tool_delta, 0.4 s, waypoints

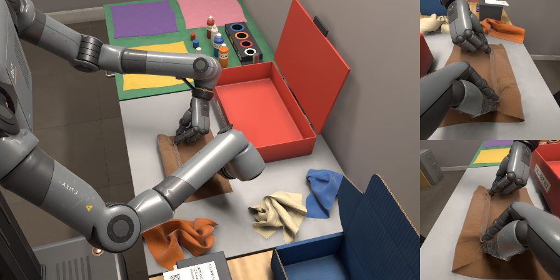R -46 950 767, -62 77 -16, -4 17 99, 0, tips 15 37 124, 24 50 125, 6 45 63, -14 43 57. L -86 952 924, -62 77 -14, -43 -19 88, 0, tips 14 -40 124, 24 -52 125, 6 -45 63, -14 -43 56. Base. Camera 971, 0 72 69, 100 -1 0

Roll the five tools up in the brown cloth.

R499498500500500500500t502500499i500502500m500499505r500499504 L499503499500500500500t503500499i500499499m500501505r500501504 B500500500
